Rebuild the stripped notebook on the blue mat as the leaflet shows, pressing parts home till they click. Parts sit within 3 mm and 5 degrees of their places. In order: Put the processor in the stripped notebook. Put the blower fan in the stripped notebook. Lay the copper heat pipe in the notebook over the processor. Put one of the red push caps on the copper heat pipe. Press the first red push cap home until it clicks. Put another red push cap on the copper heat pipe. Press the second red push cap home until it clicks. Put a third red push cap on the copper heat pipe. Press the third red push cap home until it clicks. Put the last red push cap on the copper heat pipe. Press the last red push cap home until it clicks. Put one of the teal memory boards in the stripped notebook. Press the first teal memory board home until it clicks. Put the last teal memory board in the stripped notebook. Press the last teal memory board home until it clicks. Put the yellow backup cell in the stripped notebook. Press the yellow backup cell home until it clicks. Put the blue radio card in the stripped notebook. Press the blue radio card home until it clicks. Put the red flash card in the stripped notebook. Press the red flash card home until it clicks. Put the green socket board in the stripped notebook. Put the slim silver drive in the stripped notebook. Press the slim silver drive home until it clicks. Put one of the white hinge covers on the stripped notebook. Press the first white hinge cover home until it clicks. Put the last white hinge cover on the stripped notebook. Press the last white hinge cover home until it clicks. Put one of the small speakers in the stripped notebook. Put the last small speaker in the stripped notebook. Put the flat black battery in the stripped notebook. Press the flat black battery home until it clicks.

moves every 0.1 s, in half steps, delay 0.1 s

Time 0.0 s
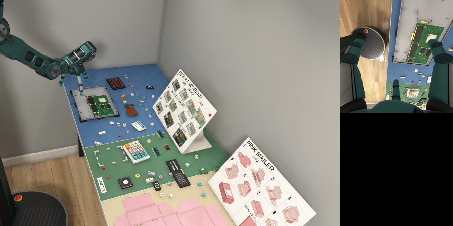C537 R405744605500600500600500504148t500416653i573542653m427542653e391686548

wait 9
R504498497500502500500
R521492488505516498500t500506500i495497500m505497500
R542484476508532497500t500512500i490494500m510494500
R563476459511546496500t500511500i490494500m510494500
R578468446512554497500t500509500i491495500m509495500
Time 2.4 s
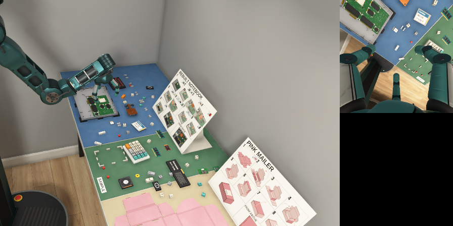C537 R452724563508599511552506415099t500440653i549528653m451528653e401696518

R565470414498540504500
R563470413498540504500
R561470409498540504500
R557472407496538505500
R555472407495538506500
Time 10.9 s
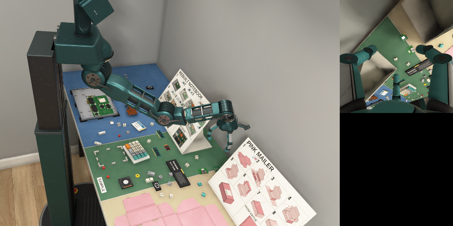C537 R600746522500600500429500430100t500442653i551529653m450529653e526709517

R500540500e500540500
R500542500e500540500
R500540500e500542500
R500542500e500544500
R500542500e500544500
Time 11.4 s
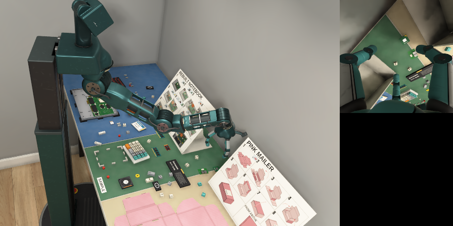C537 R600757522500600500429500430100t500442653i551529653m450529653e526720517

R500544500e500544500
R500542500e500544500
R500540500e500544500
R500534500e503540499
R500526500e503532499
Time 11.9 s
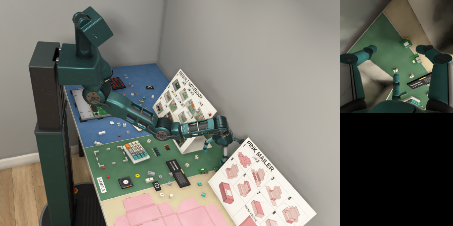C537 R600768522500600500429500430100t500442653i551529653m450529653e526731517

R500518500e500520500
hold
hold
hold
hold
R500504500
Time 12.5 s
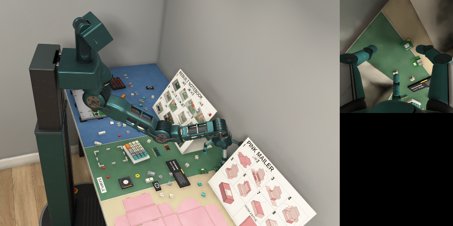C537 R600771522500600500429500430100t500442653i551529653m450529653e526736517

R498508499
R495512497
R498512496
R499512497
R500510500
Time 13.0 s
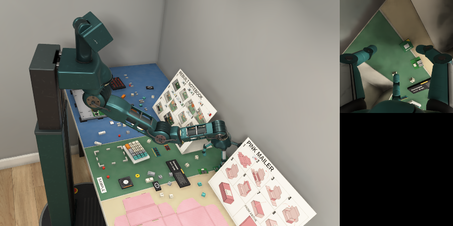C537 R600773522500600500429500430100t500442653i551529653m450529653e525737517

R499510502
hold
R500504500
hold
R500502500
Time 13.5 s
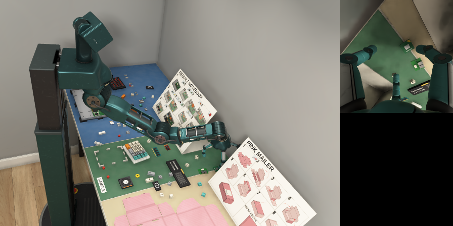C537 R600775522500600500429500430100t500442653i551529653m450529653e525738517

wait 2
R506514499502502497500
R511530498505502496500
R508534498505502496500
R506526499
R501518498502500497500
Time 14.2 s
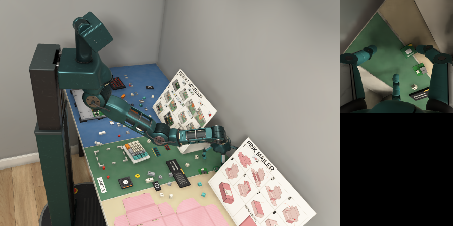C537 R601780522502600503428503431100t500442653i551529653m450529653e524740516

R500510500
R497504505
R494504513
R492504516
R492502516
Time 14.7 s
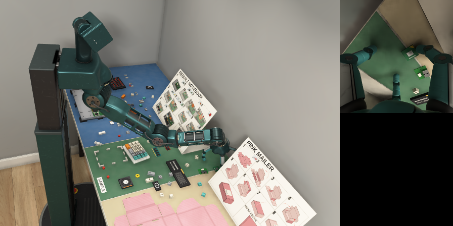C537 R601782522504600504428505431100t500442653i551529653m450529653e523742517

R492502516
R494504517i499499499m500500499
R494502517
R492502516
R493502515
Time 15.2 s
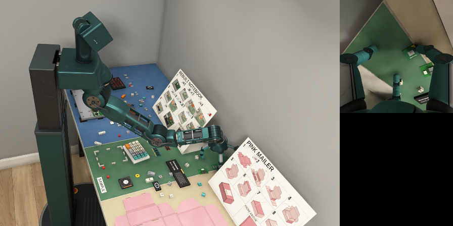C537 R599782527504600504428505431100t500442653i551529652m450529652e522744519

R493502515
R492502516m499501501
R492502516i499500501
R494502517
R493500515
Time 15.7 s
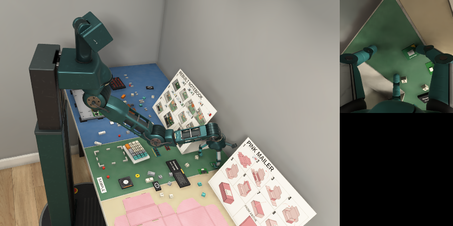C537 R597782530504600503428505431100t500442653i550529652m450529652e520747521

R496496507
R500490500
R502482497
R502478497i501500500
R501484498
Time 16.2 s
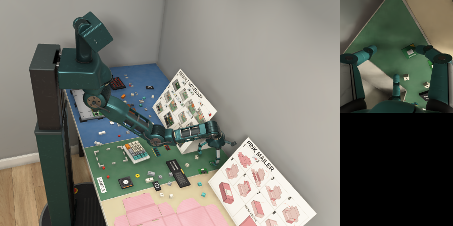C537 R596780532504600504428505431100t500442653i550529653m449529653e520747522

hold
hold
hold
R502498494499498502500t500505500i496497500m504497500
R503498488499496502500t500510500i491495500m509495500
R502498485499494502500t500510500i490494500m510494500
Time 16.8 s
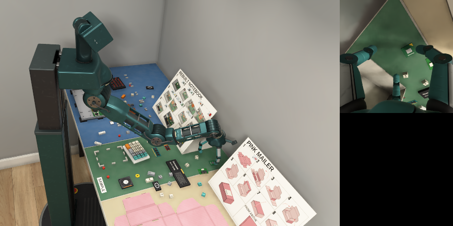C537 R597778531503600503429505430099t500443653i550529653m450529653e521746521

R502498485497494501500t500510499i490494497m510494498
R502498485497494501500t500511492i490494491m510494492
R502498485496494502500t500512488i490494488m510494489
R503498488498494503500t500511486i491495488m510494487
R503498488499494502500t500512494i491495497m510494497
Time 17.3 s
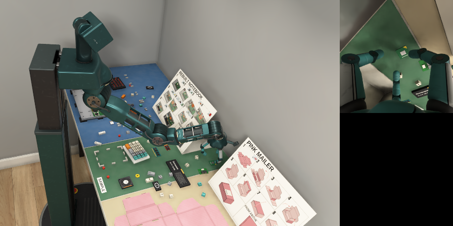C537 R597777527502600501432502426060t500462646i533519645m467519646e523743519

R502498485499494502500t500497502i500500498m500500498
R502498485t500497500i500500497m500500496
R501498487499498502500t500497498m499501495
R503498488t500502495m500500497
R503498488500498500500t500507498i493496496m507496496
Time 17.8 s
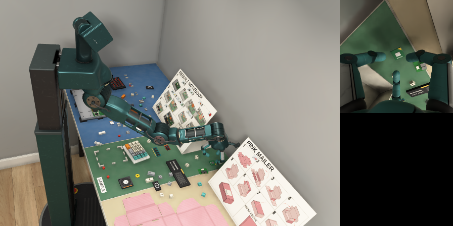C537 R598777524500600500435500424049t500466639i528516637m473516637e524740517

R502498489t500514495i482490490m517490490
R500504493t500500499i500500501m500500501
R499508497t500495500i507504503m493504503
R500512500m490506505
R500510500m495503502
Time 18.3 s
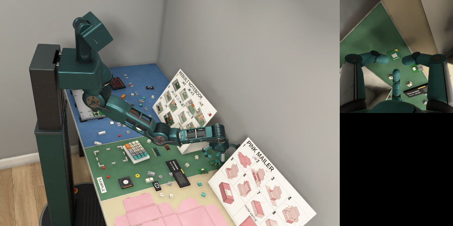C537 R598778521500600500436500423037t500471636i522513635m478513635e524739516

R500506500i502501501
R500504500
hold
hold
hold
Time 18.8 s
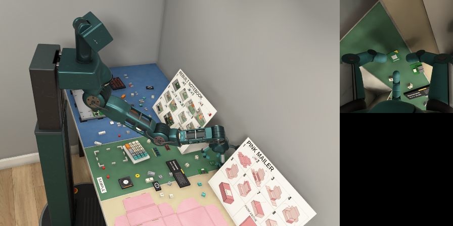C537 R598779522500600500436500423047t500468636i528516637m473516636e524739516

R502516497498506499500
R503532495498512499500
R501538498500510500500
R500530500
R500518500
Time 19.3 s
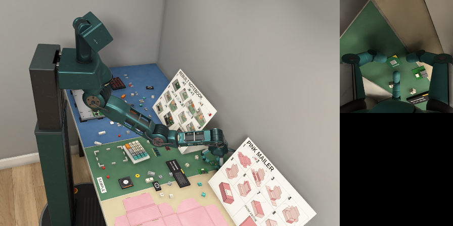C537 R599785521500600500432500427047t500468636i528516637m473516636e523742516

R500510500
hold
hold
Rt500505500i495497500m505497500
Rt500511500i490494500m509495500
Rt500511500i490494500m510494500
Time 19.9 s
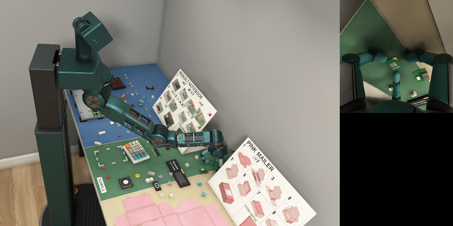C537 R599787521500600500432500427045t500469636i527515636m474515636e523742517

Rt500511500i490494500m510494500
Rt500499499i498499500m502499499
Rt500501496i500500498m505497496
Rt500502496
hold
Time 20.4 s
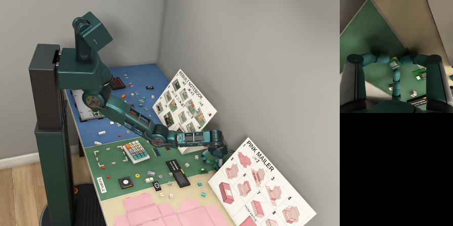C537 R599786521500600500432500427031t500473637i517510636m478513637e523742517

Rt500503499m503498499
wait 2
R500496500
R500488500
R500480500
R500480500
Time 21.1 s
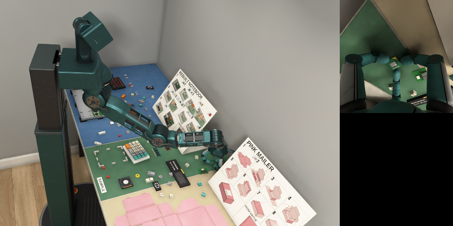C537 R599786521500600500432500427032t500473637i517510635m477513637e523742517

R500486500m504497498
hold
hold
hold
R500498500
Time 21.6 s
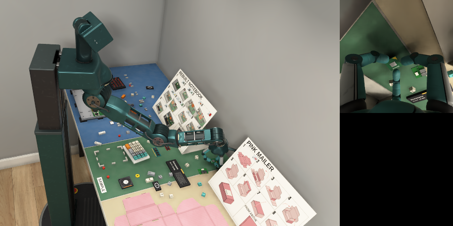C537 R599783521500600500432500427032t500473637i517510635m478513637e523741517

R500492500e500492500
R500484500e500484500
R500476500e500474500
R500468500e500466500
R500460500e500458500
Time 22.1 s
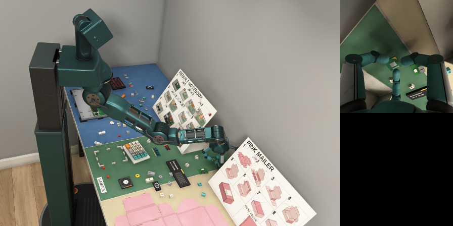C537 R599779521500600500432500427032t500473637i517510635m478513637e523738516

R498454499e500454500
R498446499e502452501
R500444500e503450499
R500446500m504497497e503450499
R500454500e502454501
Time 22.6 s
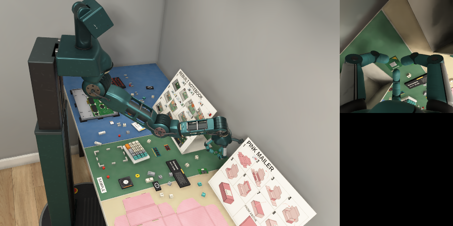C537 R599765521500600500432500427032t500473637i517510635m478513637e523726516

R500458500e500456500
R500458500m503497498e500456500
R500454500m503497498e500454500
R500454500m503497498e500454500
R500454500m503497498e500454500
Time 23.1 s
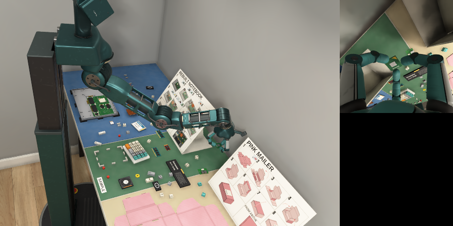C537 R599753521500600500432500427032t500473637i517510635m478513637e523714516

R500456500m503496498e500456500
R500456500m503496498e500456500
R500458500m503496498e500456500
R500456500m503496498e500456500
R499456502m503496498e500456500
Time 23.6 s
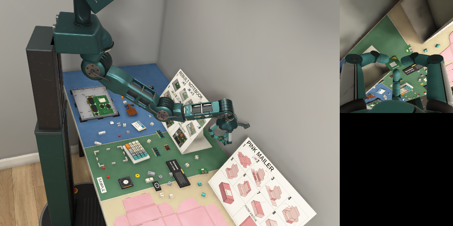C537 R599742521500600500432500427032t500473637i517510635m478513637e524702516

R500454500m503496498e500456500
R500458500m503496498e500458500
R500458500m503496498e500458500
R500458500m503496498e500458500
R500458500m503496498e500458500
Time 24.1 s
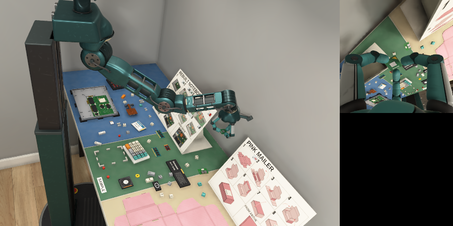C537 R599730521500600500432500427032t500473637i517510635m478513637e524690516

R500460500m503496498e500458500
R500458500m503496498e500458500
R498458499m502496498e500460500
R500458500m502496498e500460500
R500460500m502496498e500460500
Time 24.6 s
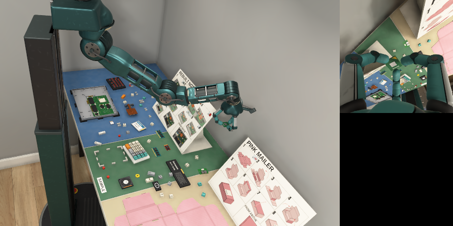C537 R599719521500600500432500427032t500473637i517510635m478513637e524679516

R500462500m502496498e500460500
R500464500m502496498e499460502
R499470502m502496498e497462501
R499478502m502496498e497470501
R500486500m502496498
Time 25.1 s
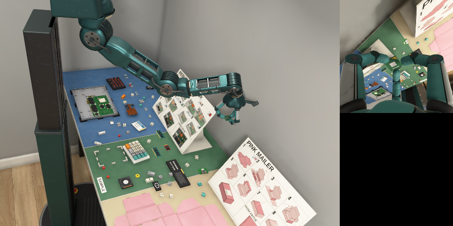C537 R599710521500600500432500427032t500473637i517510635m478513636e523669516

Rm502496498
Rm502496498
Rm502496498
Rm502496498
Rm502496498
R495500504500498500500m502496498
R480510516500488500500m502496498
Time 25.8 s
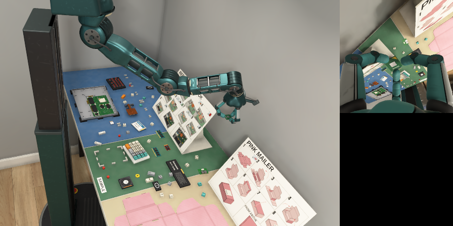C537 R599709521500600500432500427032t500473637i517510635m478513636e523667516

R462522533500474500500m502496498
R443534549500460500500m502496498
R431540560499450502500m502496498
R424544563499446502500m502496498
R425544566502446501500m502496498
